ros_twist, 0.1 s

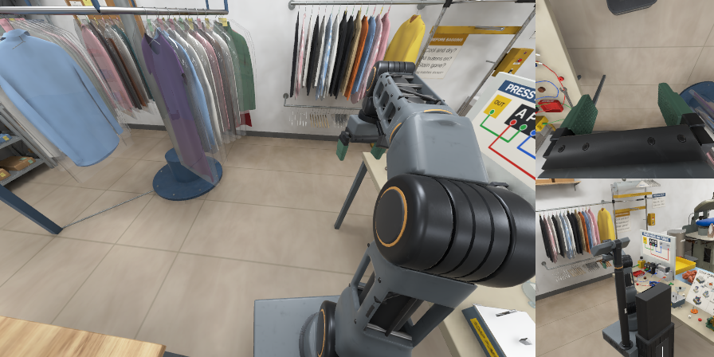R 438 -118 379, 0 0 -100, 0 100 0, 94. Base. Head -3 42. Camera 23 162 669, 74 -3 -67, -5 -100 0

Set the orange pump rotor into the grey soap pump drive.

twist: {linear: {x: 0.000, y: 0.000, z: 0.000}, angular: {x: 0.00, y: 0.00, z: 0.00}}
gripper: {position: 0.094}
cmd_vel: {linear: {x: 0.021, y: 0.000}, angular: {z: -0.13}}
head: {pan: 0.00, tilt: 0.00}
